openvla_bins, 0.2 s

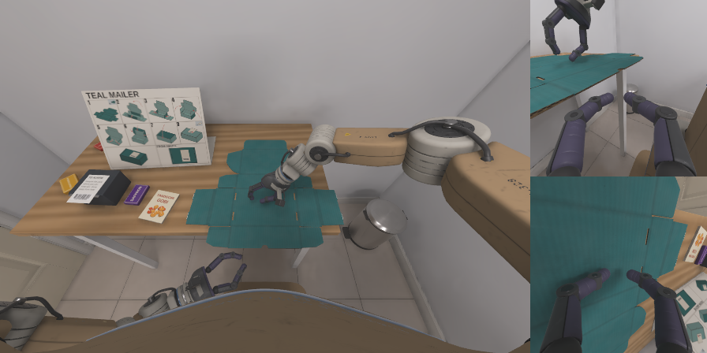R -26 79 623, -53 52 67, -85 -33 -42, 24, tips 0 -21 146, 0 19 146. L -78 266 545, 85 -36 39, 53 67 -53, 14, tips 0 16 146, 0 -15 146. Base. Head 0 52. Camera 1436, 0 -62 -79

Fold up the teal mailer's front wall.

129 134 135 128 128 128 48 128 128 128 128 128 128 139 114 146 128 128 128 29 128 128 128 128 128 128 128 128 128 128 128
